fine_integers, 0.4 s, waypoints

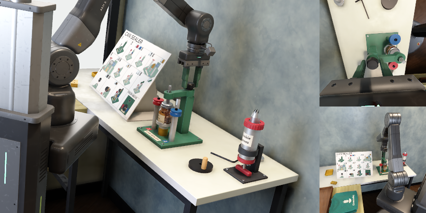R 370 -390 204, 0 -1 -100, -73 68 -1, 41. Base. Camera -1194 -546 642, 93 15 -33, 21 -97 14
37019,-38975,20363,12554,-28786,118,4087,0,0,0

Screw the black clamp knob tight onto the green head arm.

37109,-38947,20373,18213,-25559,92,87,0,101,5
